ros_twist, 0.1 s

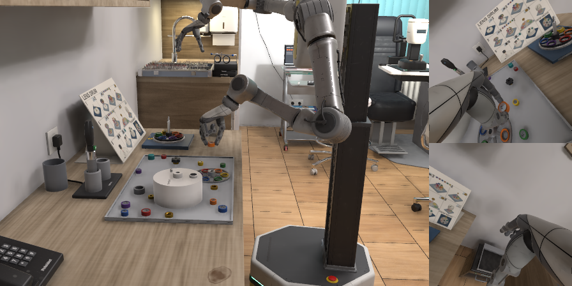R 633 -296 379, 0 0 -100, 100 -8 0, 104, tips 9 -10 133, 25 112 135, 7 113 135, -11 113 131. L 408 308 106, 1 0 -100, -98 -22 -1, 11, tips 16 -32 134, 16 -69 135, 7 -48 68, -11 -47 60. Base. Camera 118 1794 574, 18 -94 -30, -98 -19 1

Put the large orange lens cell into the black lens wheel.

right_twist: {linear: {x: 0.000, y: 0.000, z: 0.000}, angular: {x: 0.00, y: 0.00, z: 0.00}}
right_gripper: {position: 0.104}
right_thumb: {thumb_x: 0.000, thumb_y: 0.000, thumb_z: 0.000}
right_index: {index_x: 0.000, index_y: 0.000, index_z: 0.000}
right_middle: {middle_x: 0.000, middle_y: 0.000, middle_z: 0.000}
right_ring: {ring_x: 0.000, ring_y: 0.000, ring_z: 0.000}
left_twist: {linear: {x: 0.103, y: -0.209, z: -0.012}, angular: {x: -0.02, y: 0.00, z: -0.96}}
left_gripper: {position: 0.000}
left_thumb: {thumb_x: 0.000, thumb_y: 0.000, thumb_z: 0.000}
left_index: {index_x: 0.000, index_y: 0.000, index_z: 0.000}
left_middle: {middle_x: 0.000, middle_y: 0.000, middle_z: 0.000}
left_ring: {ring_x: 0.000, ring_y: 0.000, ring_z: 0.000}
cmd_vel: {linear: {x: 0.000, y: 0.000}, angular: {z: 0.00}}
